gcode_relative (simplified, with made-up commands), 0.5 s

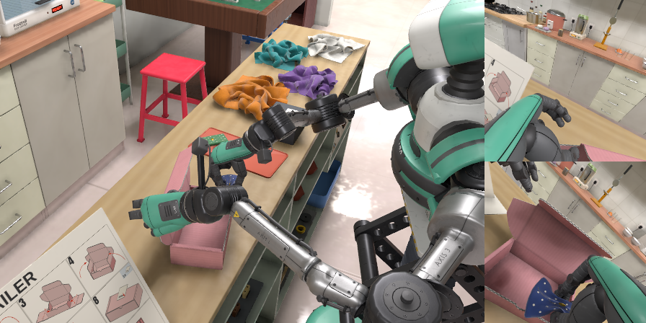R 509 -17 127, 7 0 -100, 100 -3 7, 16, tips 15 15 124, 23 45 124, 7 46 125, -10 43 56, -22 42 51. L 622 156 203, 26 -71 -65, -91 -40 8, 40, tips 15 -19 124, 24 -74 125, 6 -74 125, -10 -40 66, -21 -39 60. Base. Camera 410 885 873, 5 -80 -59, -99 -10 5

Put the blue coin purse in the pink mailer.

T1 G91 G1 X28.2 Y57.3 Z-42.9 A0.2 B-0.3 C0.7 S0.7
